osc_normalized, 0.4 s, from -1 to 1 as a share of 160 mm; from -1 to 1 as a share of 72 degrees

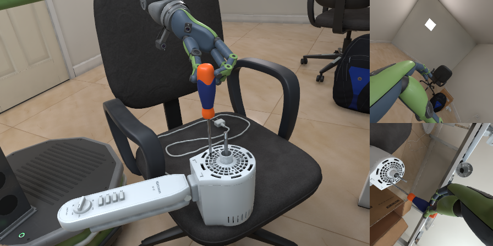R 6 -723 791, -91 -35 -24, 41 -88 -25, 24, tips 27 47 145, 24 87 145, 6 85 146. L 533 -87 1014, 38 -88 -27, -92 -36 -12, 118, tips 15 27 141, 23 -110 144, 6 -110 144. Camera -432 -980 987, 72 47 -52, 50 -86 -10

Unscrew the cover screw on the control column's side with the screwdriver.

[0.016, 0.008, -0.079, -0.006, 0.015, 0.007, 0.84, 0.000, 0.000, 0.000, 0.000, 0.000, 0.000, 0.000, 0.000, 0.000, 0.000, 0.000, 0.000, 0.000, 0.000, 0.000, -1.00, 0.000, 0.000, 0.000, 0.000, 0.000, 0.000, 0.000, 0.000, 0.000]
